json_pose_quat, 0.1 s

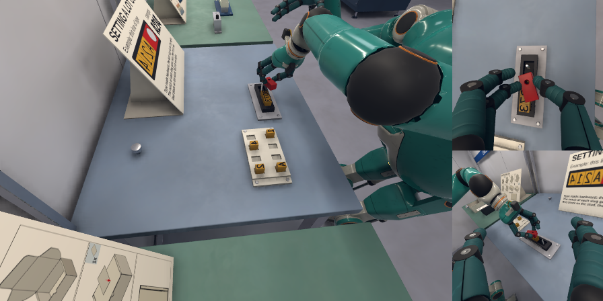R 454 -217 230, 41 88 -23, 85 -46 -23, 126, tips 0 -75 146, 12 74 147, -12 74 147. L 508 -72 88, 33 -42 -85, -93 -29 -22, 21, tips 0 17 146, 12 -27 146, -12 -16 146. Base. Camera 545 587 495, 10 -63 -77, -99 -16 0
{"right": {"position": [0.454, -0.217, 0.230], "rotation": [0.393, -0.709, -0.337, -0.478], "gripper": 0.126, "thumb": [0.000, -0.075, 0.146], "index": [0.012, 0.074, 0.147], "middle": [-0.012, 0.074, 0.147]}, "left": {"position": [0.508, -0.072, 0.088], "rotation": [0.065, 0.756, -0.593, 0.267], "gripper": 0.021, "thumb": [0.000, 0.017, 0.146], "index": [0.012, -0.027, 0.146], "middle": [-0.012, -0.016, 0.146]}, "base": [0.000, 0.000, 0.000]}

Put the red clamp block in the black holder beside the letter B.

{"left": {"position": [0.518, -0.088, 0.089], "rotation": [0.090, 0.705, -0.653, 0.263], "gripper": 0.005, "thumb": [0.000, 0.009, 0.143], "middle": [-0.012, -0.003, 0.141]}}
